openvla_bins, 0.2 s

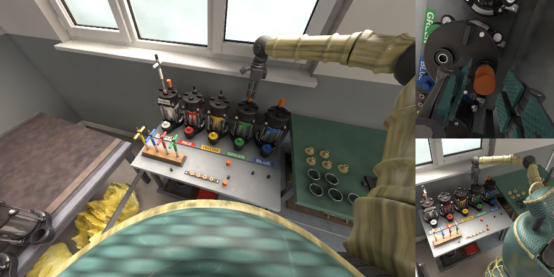R 246 -258 839, 0 64 77, 29 -73 62, 42. Base. Camera 823, 0 -64 -77

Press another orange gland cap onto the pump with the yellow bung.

124 127 105 128 128 128 101 128 128 128
